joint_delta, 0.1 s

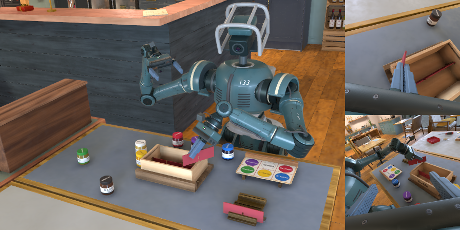R joints 32 59 30 131 -53 85 1, 289 -225 330, 35 88 -33, 92 -39 -7, 110. L joints 71 35 -60 113 -129 83 43, 537 75 131, 63 -28 -72, -41 -91 -1, 2. Torso joints 266. Base. Camera 1530 836 840, -70 -59 -40, -63 78 -5

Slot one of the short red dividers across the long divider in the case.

R500500501500500500500500 L540343437428379625697498 B500500500
